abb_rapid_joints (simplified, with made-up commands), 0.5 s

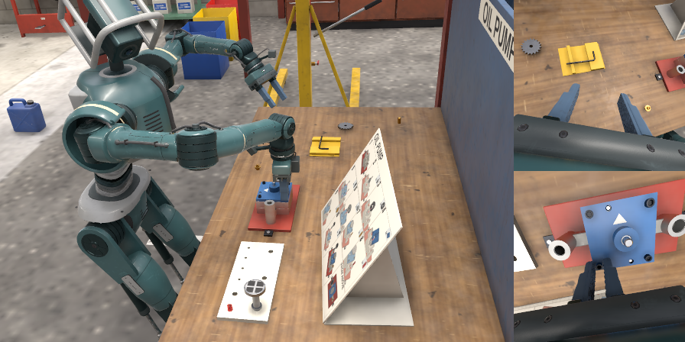R joints 99 23 -108 90 -81 75 -118, 483 -76 935, 0 0 -100, -5 100 0, 15. L joints 89 99 -85 130 -92 53 7, 409 347 1034, 58 -27 -77, -43 -91 0, 59. Torso joints 399. Base. Camera 680 -1291 1743, -19 84 -51, 98 17 -8
T_ROB_R: MoveAbsJ [99.2,22.7,-108.2,89.9,-81.2,75.4,-118.3], v10, fine, tool0;
T_ROB_R: g_MoveTo 14.5;
T_ROB_L: MoveAbsJ [88.7,99.3,-84.8,129.6,-91.6,53.1,6.6], v10, fine, tool0;
T_ROB_L: g_MoveTo 59.5;
Set_torso [399.2];
Set_base [0.0,0.0,0.0];

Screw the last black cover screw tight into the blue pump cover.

T_ROB_R: MoveAbsJ [100.6,22.3,-110.1,90.0,-79.9,74.0,-84.5], v20, fine, tool0;
T_ROB_R: g_MoveTo 0.0;
